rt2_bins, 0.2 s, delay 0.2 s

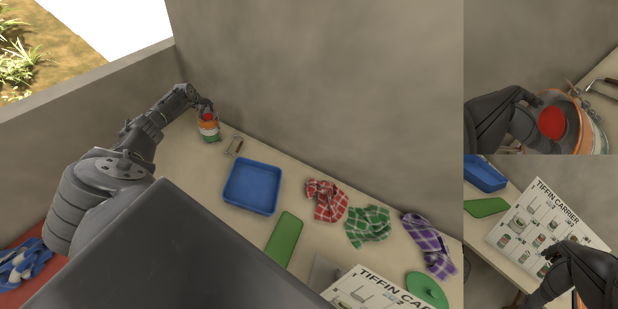R 60 -400 988, 0 0 -100, 100 0 0, 81, tips 13 -10 103, 18 89 104, 3 90 105, -11 90 102, -24 88 86. L 580 535 979, 0 0 -100, -100 2 0, 69, tips 12 2 105, 19 -78 107, 5 -81 106, -8 -34 56, -18 -32 50. Base. Head 35 55. Camera 111 42 1543, 47 33 -82, 57 -82 0

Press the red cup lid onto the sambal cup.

0 128 128 128 128 128 128 0 128 128 128 128 128 128 128 128 128 128 128 128 128 128 128 128 127 123 128 128 128 37 128 128 128 128 128 128 128 128 128 128 128 128 128 128 128 128 128 128 128 128
